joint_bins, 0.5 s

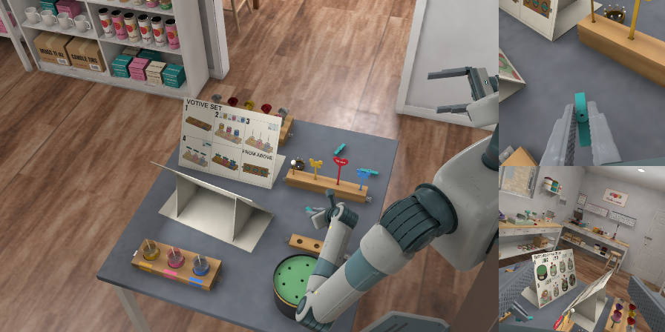R joints 2 36 32 142 -77 68 -30, 440 -246 513, 53 84 -8, 84 -51 18, 128. L joints 9 31 -49 118 -9 -71 -125, 541 154 60, 71 -5 -71, -7 -100 0, 17. Torso joints 919. Base. Camera -363 887 1634, 59 -31 -75, -53 -84 -6

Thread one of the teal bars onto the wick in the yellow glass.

128 128 128 128 128 128 128 255 104 169 156 163 139 118 149 1 128 128 128 128
